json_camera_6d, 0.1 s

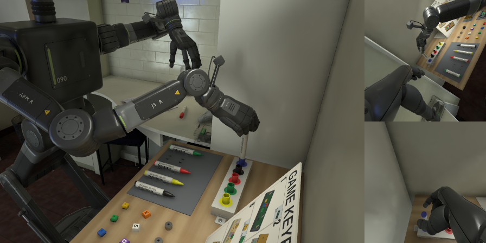R 186 14 755, 36 48 80, 80 29 -53, 19, tips 14 23 125, 16 70 126, 7 43 67, -10 43 59, -22 40 54. L -6 -199 947, -1 90 44, -60 -36 71, 96, tips 15 12 123, 21 -106 124, 4 -106 125, -13 -107 122, -28 -104 102. Base. Camera 513, 1 -89 -45
{"right": {"position": [0.186, 0.014, 0.755], "rotation": [0.488, -0.826, 0.281, 0.797, 0.291, -0.529], "gripper": 0.019, "thumb": [0.014, 0.023, 0.125], "index": [0.016, 0.070, 0.126], "middle": [0.007, 0.043, 0.067], "ring": [-0.010, 0.043, 0.059], "little": [-0.022, 0.040, 0.054]}, "left": {"position": [-0.006, -0.199, 0.947], "rotation": [-0.797, 0.262, -0.545, -0.604, -0.356, 0.712], "gripper": 0.096, "thumb": [0.015, 0.012, 0.123], "index": [0.021, -0.106, 0.124], "middle": [0.004, -0.106, 0.125], "ring": [-0.013, -0.107, 0.122], "little": [-0.028, -0.104, 0.102]}, "base": [0.000, 0.000, 0.000]}

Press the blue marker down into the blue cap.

{"right": {"position": [0.173, 0.005, 0.763], "rotation": [0.528, -0.763, 0.372, 0.796, 0.292, -0.530], "gripper": 0.021, "thumb": [0.015, 0.021, 0.125], "index": [0.016, 0.072, 0.126], "middle": [0.006, 0.044, 0.073], "ring": [-0.009, 0.040, 0.063], "little": [-0.021, 0.040, 0.058]}, "left": {"position": [-0.006, -0.198, 0.947], "rotation": [-0.797, 0.262, -0.545, -0.604, -0.356, 0.712], "gripper": 0.096, "thumb": [0.015, 0.012, 0.123], "index": [0.021, -0.106, 0.124], "middle": [0.004, -0.106, 0.125], "ring": [-0.013, -0.107, 0.122], "little": [-0.028, -0.104, 0.102]}, "base": [0.000, 0.000, 0.000]}
